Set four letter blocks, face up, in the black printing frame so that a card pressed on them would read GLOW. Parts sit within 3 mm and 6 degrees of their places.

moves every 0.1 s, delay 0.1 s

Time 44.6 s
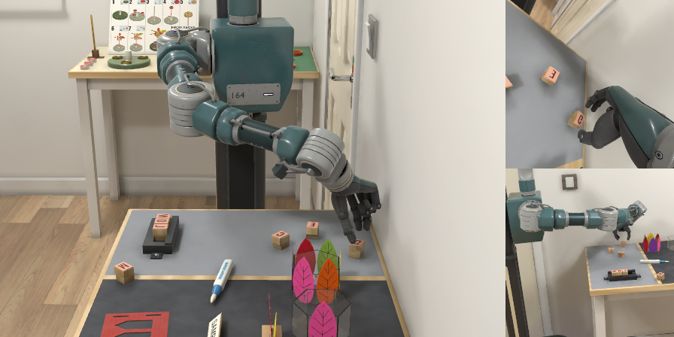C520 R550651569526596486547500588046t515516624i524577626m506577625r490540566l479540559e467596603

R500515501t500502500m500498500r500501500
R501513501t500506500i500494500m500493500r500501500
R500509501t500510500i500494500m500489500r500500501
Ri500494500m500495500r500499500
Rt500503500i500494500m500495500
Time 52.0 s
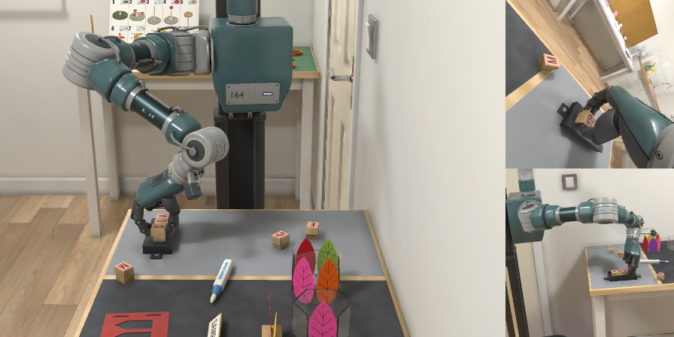C520 R449653578500596529400500500025t515527624i524567625m507566625r490543556l478542551e416572610

R500505500
R501505501
R501499501
hold
hold
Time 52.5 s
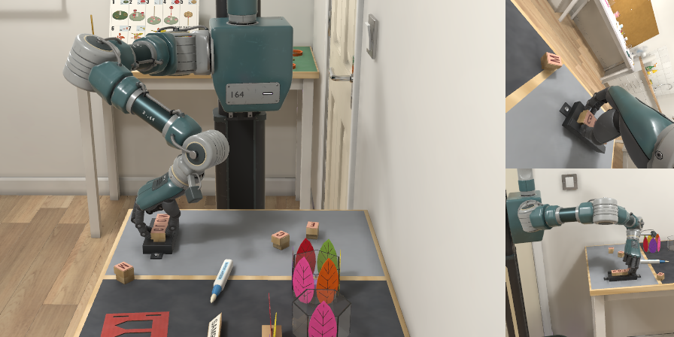C520 R449654578500596529400500499025t515527624i524567625m507567625r490543556l478542551e416573610

hold
hold
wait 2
R500500501
R500502501
R501503501
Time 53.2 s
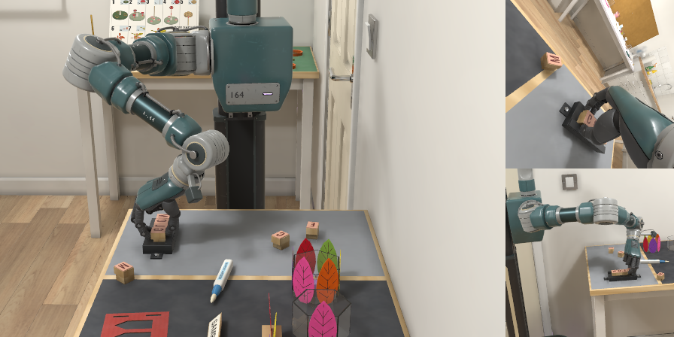C520 R449654578500596529400500499025t515527624i524567625m507567625r490543556l478542551e416573610

R501504502
R501500501
hold
hold
Rt504518495m499489496
hold
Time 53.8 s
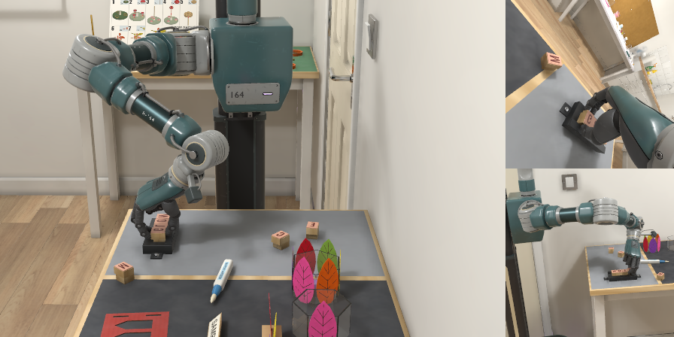C520 R449654578500596529400500499025t515527624i524567625m507567625r490543556l478542551e416573610

hold
Rt503517495m500490496
R500500501t502508498i499496499m500495498
Rt500499500i500501500m499500500
Rm500501500
R501500502t500499500i500502500m500502500
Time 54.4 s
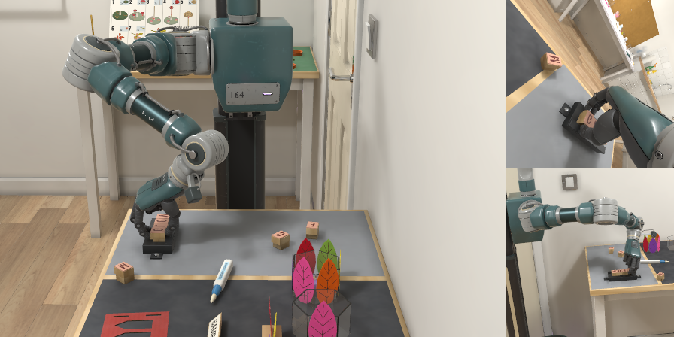C520 R449654578500596529400500499027t515526624i524568626m506568625r490543556l478542551e416573610

Rt500498500i500502500m500502500
Rt500497500i500503500m500503500
Rt500496500
Rt501498500i500500499m500500499
R501494501t501492501i500505500m500505500r500499502l500499501
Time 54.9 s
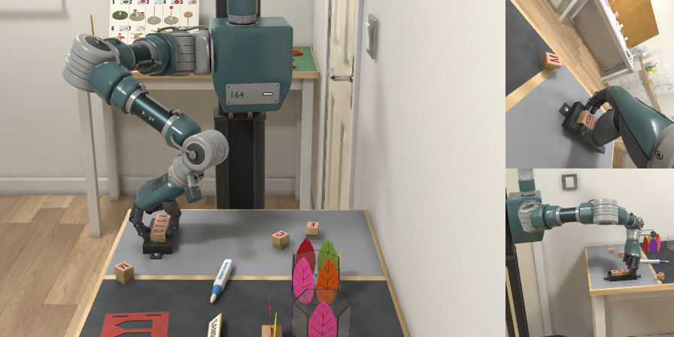C520 R449654578500596529400500499034t514523624i524572626m506571625r490543556l478542551e416573610

R501486501t501490501i500506500m500506500r500498506l501498506
R502475507496500500500t500494500r500499504l500499504
R504465518492500500500t500499500r500498504l500499502e488476511
R508461531488500500500m500501500r500499505l501498503e488465515
R511466542486500500500t500501500e487466517
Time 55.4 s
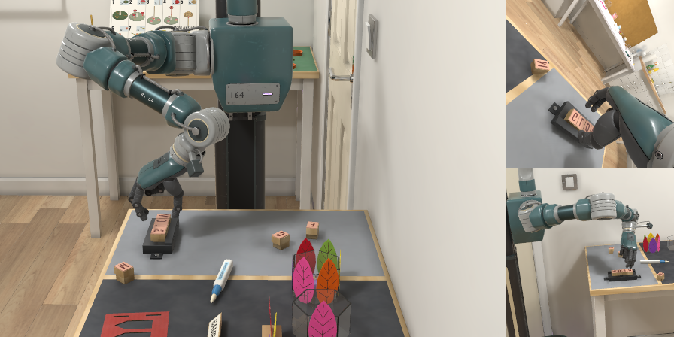C520 R450643582500598522400500499047t515515624i524577625m506577625r490540562l478540555e413567612

R511474544487500500500e491476514
R509480539489501500500r500500502l500500501e494479512
R508486529492501500500l500501501e501478509
R506491520495500500500e507476507
R503495511l500501501e507480506
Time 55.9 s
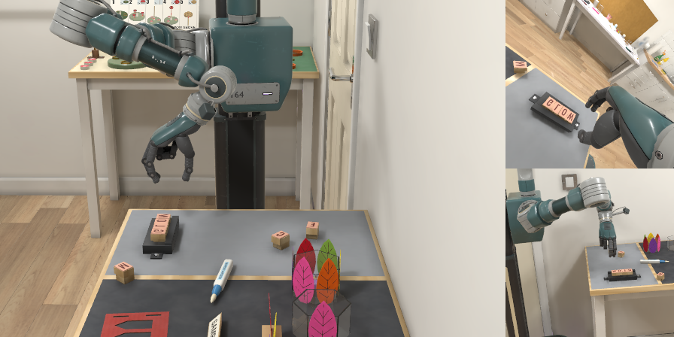C520 R455632600500600501400500500046t515516624i524577625m506577625r490540566l479539559e409552620

R502497505e503491503
R501499501500500500500
hold
hold
hold
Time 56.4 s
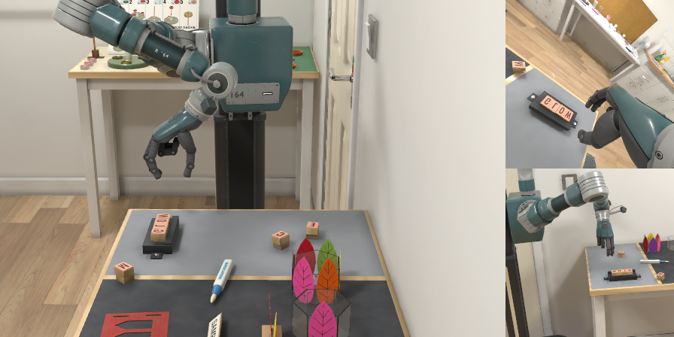C520 R455631602500600500400500499046t515516624i524577625m506577625r490540566l478539559e411547621

hold
hold
hold
hold
hold
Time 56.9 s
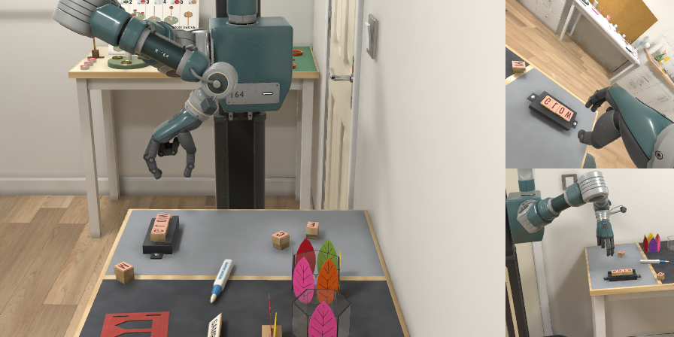C520 R455631602500600500400500499046t515516624i524577625m506577625r490540566l478539559e411547621

hold
hold
hold
hold
hold
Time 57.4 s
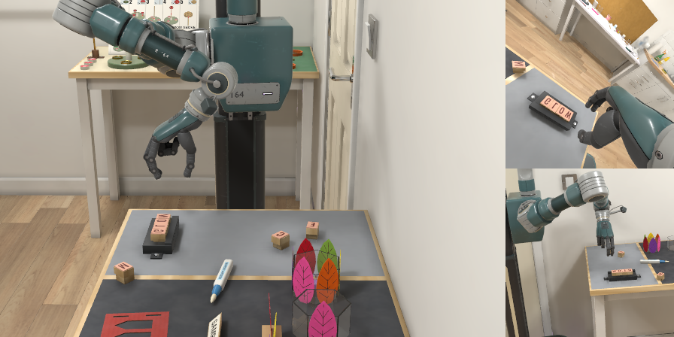C520 R455631602500600500400500499046t515516624i524577625m506577625r490540566l478539559e411547621

done
